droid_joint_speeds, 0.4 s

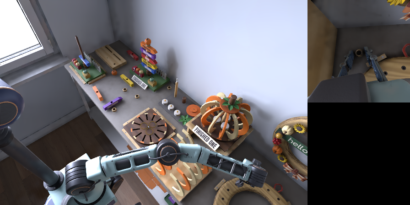R joints 23 76 -55 43 90 70 -82, 712 -398 28, 55 14 -82, 25 -97 0, 42. Torso joints 221. Base. Camera 90 -399 1053, 39 49 -78, 77 -64 -1

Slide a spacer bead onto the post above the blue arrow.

[0.00, 0.00, 0.00, -0.01, 0.00, 0.00, 0.00, 0.88, 0.000, 0.000, 0.000, 0.000]
